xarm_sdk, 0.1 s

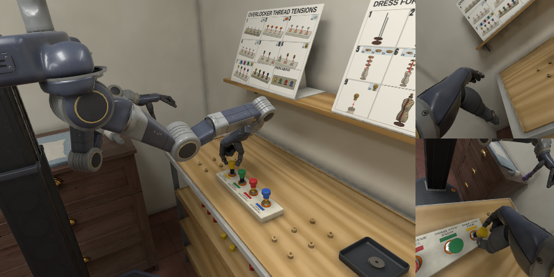R 522 -39 88, 0 0 -100, -66 76 0, 17, tips 15 24 124, 15 69 126, 7 43 74, -10 40 66, -22 39 60. L 399 351 201, 50 -1 -87, -87 0 -50, 96, tips 15 12 123, 21 -106 124, 4 -106 125, -13 -107 122, -28 -104 102. Base. Camera 93 -819 589, 36 84 -41, 90 -43 -8
right.set_servo_cartesian([521.6, -38.6, 88.1, -179.9, -0.1, -139.0])
right.set_gripper_position(150)
right.move_thumb(15.1, 24.1, 124.0)
right.move_index(15.1, 68.9, 125.6)
right.move_middle(6.6, 43.3, 73.8)
right.move_ring(-9.7, 40.0, 66.0)
right.move_little(-21.6, 39.1, 59.8)
left.set_servo_cartesian([398.9, 351.4, 201.0, -150.1, -0.2, -90.3])
left.set_gripper_position(850)
left.move_thumb(15.0, 12.0, 123.1)
left.move_index(21.1, -105.7, 124.2)
left.move_middle(4.0, -106.2, 125.3)
left.move_ring(-12.5, -106.9, 121.6)
left.move_little(-28.2, -104.4, 102.2)
base.move(0.0, 0.0, 0.0)

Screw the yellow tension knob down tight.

right.set_servo_cartesian([521.8, -38.4, 88.6, -179.9, -0.1, -140.2])
right.set_gripper_position(107)
right.move_thumb(15.1, 27.0, 125.0)
right.move_index(15.0, 62.9, 125.6)
right.move_middle(6.6, 43.4, 74.0)
right.move_ring(-9.8, 40.0, 65.7)
right.move_little(-21.4, 39.1, 59.8)
left.set_servo_cartesian([399.0, 351.3, 201.1, -150.1, -0.1, -90.3])
